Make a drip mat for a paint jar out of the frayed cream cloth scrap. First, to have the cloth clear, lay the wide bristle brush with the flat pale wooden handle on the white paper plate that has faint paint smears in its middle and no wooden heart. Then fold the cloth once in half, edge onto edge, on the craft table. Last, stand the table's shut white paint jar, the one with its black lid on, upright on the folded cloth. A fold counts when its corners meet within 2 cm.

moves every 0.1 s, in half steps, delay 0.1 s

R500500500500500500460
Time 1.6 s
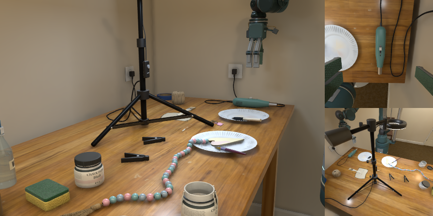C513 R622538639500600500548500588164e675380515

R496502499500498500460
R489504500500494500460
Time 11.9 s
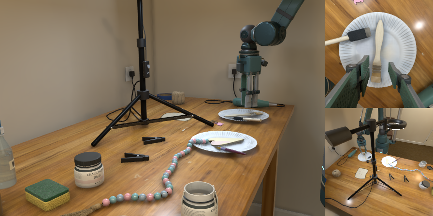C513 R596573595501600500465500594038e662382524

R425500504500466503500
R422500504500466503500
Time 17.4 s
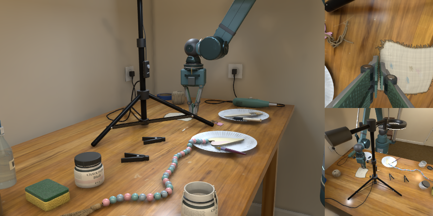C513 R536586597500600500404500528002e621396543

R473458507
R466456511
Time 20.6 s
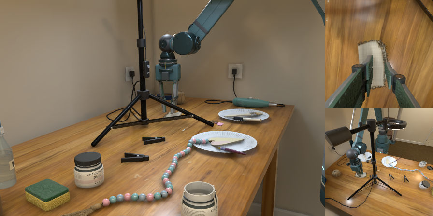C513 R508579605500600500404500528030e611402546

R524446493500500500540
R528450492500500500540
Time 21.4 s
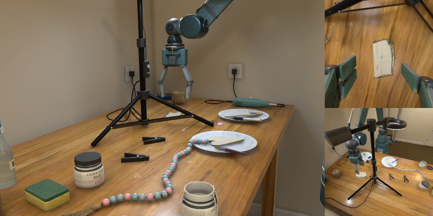C513 R516565603500600500404500528110e623395540

hold
R507500493
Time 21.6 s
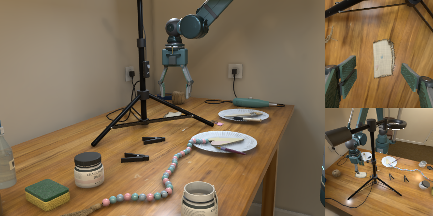C513 R516565603500600500404500528110e623395540

R514496483
R527492465500502500500
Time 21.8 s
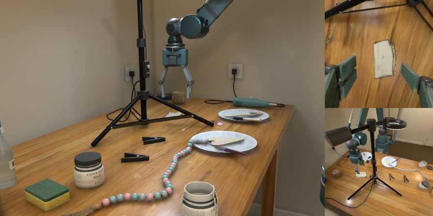C513 R518564601500600500404500528110e624394539

R540490449
R553488434500502500500
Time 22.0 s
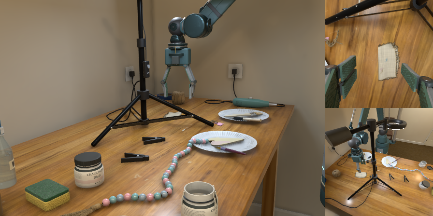C513 R522563596500600500404500529110e628391535

R558488423500504500500
R560488416
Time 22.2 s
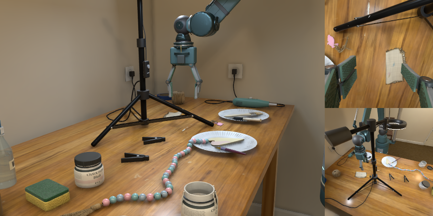C513 R528562587499600501405499531110e635388530

R557490413499502499500
R550492408
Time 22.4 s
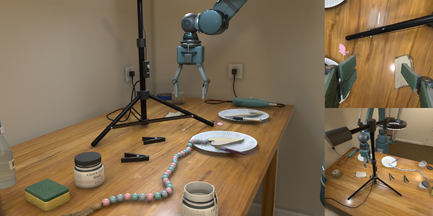C513 R535561577499600501405499531110e642385524

R543494404497504497500
R536498403
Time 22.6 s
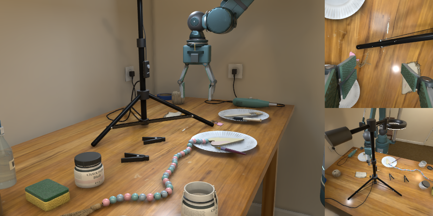C513 R540560567499600502406499533110e648383519

R530500400496502499500
R520502398496502499500
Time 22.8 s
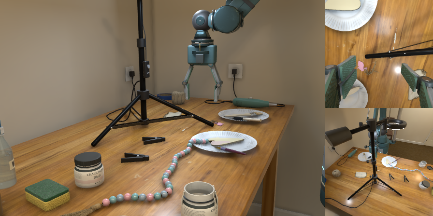C513 R543560555500600502406499534110e653382515

R512504395496504499500
R502508394
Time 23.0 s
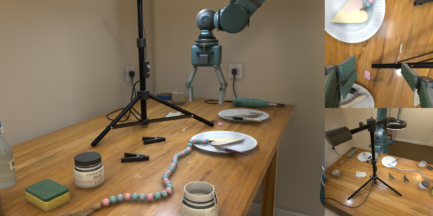C513 R545560544500600503406499535110e656382512

R495508395494502500500
R485508397494502500500
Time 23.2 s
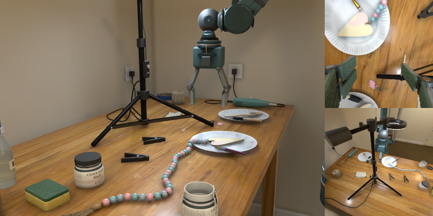C513 R544561532500600503407499536110e656381510

R478508398494502500500
R468508399493504499500
